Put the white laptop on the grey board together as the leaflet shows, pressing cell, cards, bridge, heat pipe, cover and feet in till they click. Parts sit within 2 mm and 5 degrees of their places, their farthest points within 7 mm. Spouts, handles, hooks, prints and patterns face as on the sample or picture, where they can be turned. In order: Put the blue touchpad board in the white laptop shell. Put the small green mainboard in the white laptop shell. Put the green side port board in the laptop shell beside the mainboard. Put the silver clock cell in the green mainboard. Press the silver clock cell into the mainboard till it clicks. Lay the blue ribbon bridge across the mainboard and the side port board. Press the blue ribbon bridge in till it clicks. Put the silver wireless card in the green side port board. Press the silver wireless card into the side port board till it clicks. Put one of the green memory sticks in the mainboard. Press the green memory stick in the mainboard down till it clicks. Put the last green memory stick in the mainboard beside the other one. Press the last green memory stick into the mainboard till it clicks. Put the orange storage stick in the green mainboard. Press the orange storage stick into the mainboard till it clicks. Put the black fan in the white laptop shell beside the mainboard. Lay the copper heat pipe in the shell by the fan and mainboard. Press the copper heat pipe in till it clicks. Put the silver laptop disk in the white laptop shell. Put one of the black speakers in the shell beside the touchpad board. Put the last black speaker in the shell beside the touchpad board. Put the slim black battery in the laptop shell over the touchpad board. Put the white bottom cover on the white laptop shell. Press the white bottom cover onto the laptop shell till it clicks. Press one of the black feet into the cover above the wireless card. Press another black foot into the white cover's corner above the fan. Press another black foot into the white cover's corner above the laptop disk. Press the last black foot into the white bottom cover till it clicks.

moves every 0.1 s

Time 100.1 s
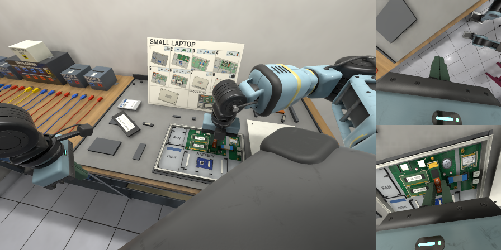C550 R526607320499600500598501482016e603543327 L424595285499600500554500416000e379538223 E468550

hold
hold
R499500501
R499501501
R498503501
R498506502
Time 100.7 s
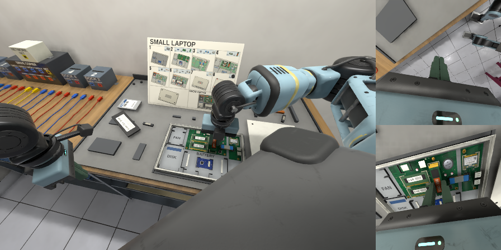C550 R525608320499600500598501482016e602543327 L424595285499600500554500416000e379538223 E468550

R499508501
R500509500
R500507500
R500505500
R500503500
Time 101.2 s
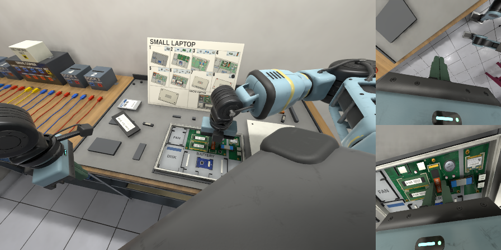C550 R525612320499600500598501482016e602545328 L424595285499600500554500416000e379538223 E468550

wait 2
R500501500
R500500500500500500503
hold
R501500500
hold
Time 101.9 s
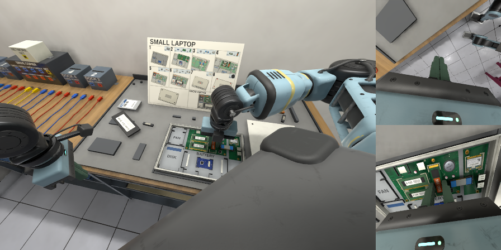C550 R525612320499600500598501482019e602545328 L424595285499600500554500416000e379538223 E468550

hold
R500498500
R500496500
R500495500
R500496501499500500481
